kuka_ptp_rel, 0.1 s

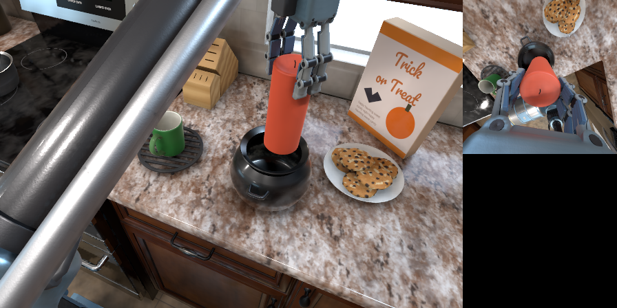R joints -80 11 64 -2 90 30, 371 580 332, 1 0 -100, 77 -64 1, 70. Camera 449 134 603, -26 63 -73, 92 40 1

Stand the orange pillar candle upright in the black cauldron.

PTP_REL {A1 -0.32, A2 -0.15, A3 0.82, A4 -0.03, A5 0.02, A6 0.32}
GRIP(54.8)
